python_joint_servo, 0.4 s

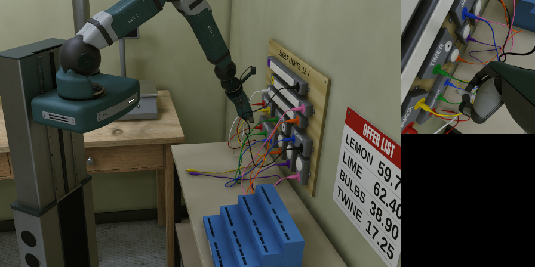R joints -56 51 99 3 127, 399 538 228, -2 84 -54, 45 -48 -75, 1, tips 17 34 107, 19 54 110, 7 45 62. Torso joints 901. Base. Camera 879 -1002 854, -37 83 -41, 91 41 2
arm.servo_j([-0.979, 0.890, 1.720, 0.052, 2.210])
arm.gripper.move(0.001)
arm.move_thumb(0.017, 0.034, 0.107)
arm.move_index(0.019, 0.054, 0.110)
arm.move_middle(0.007, 0.045, 0.062)
torso.move(0.901)
base.move(0.000, 0.000, 0.000)

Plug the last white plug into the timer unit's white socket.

arm.servo_j([-0.881, 0.985, 1.571, 0.104, 2.217])
arm.gripper.move(0.000)
arm.move_thumb(0.019, 0.055, 0.093)
arm.move_index(0.025, 0.030, 0.090)
